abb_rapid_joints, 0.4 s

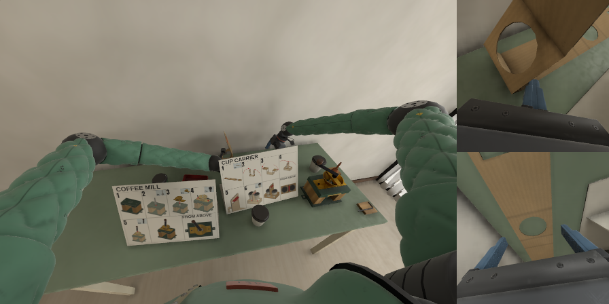R joints 87 49 -123 78 -56 48 99, 837 -405 60, -1 38 -92, -100 -1 0, 110. L joints 76 22 -116 95 -151 36 69, 777 -108 37, 47 -43 -77, -67 -74 0, 0. Torso joints 837. Base. Camera 148 -18 799, 70 -10 -70, -14 -99 0
T_ROB_R: MoveAbsJ [87.0,49.4,-123.3,77.6,-56.5,47.5,99.1], vmax, fine, tool0;
T_ROB_R: g_MoveTo 109.7;
T_ROB_L: MoveAbsJ [76.4,21.5,-115.5,95.4,-151.1,36.4,69.0], vmax, fine, tool0;
T_ROB_L: g_MoveTo 0.0;
Set_torso [836.9];
Set_base [0.0,0.0,0.0];

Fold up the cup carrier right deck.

T_ROB_R: MoveAbsJ [85.6,48.8,-123.1,76.6,-56.4,46.7,98.4], vmax, fine, tool0;
T_ROB_R: g_MoveTo 110.0;
T_ROB_L: MoveAbsJ [75.2,20.0,-115.0,92.8,-151.4,36.3,68.8], vmax, fine, tool0;
